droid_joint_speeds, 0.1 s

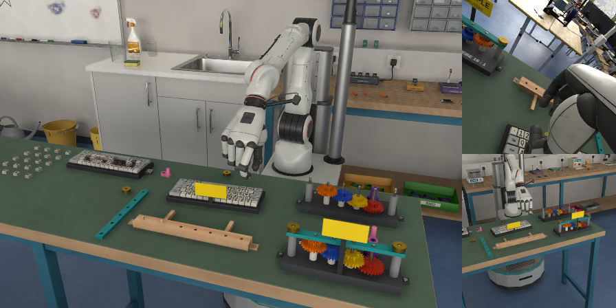R joints 8 -14 121 -6 40 -16, 558 -35 972, 4 1 -100, 100 -9 4, 22, tips 23 36 155, 24 97 157, 8 61 105, -14 57 94, -30 56 85. Torso joints 361. Base. Camera 1560 249 1513, -86 -30 -41, -32 95 0

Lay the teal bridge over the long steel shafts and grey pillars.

[0.15, 0.24, -0.19, -0.63, 0.01, 0.91, 0.84, 0.000, 0.000, 0.000, 0.000, 0.000, 0.000, 0.000, 0.000, 0.000, 0.000, 0.000, 0.000, 0.000, 0.000, 0.000, 0.000, 0.000, 0.000, 0.00]
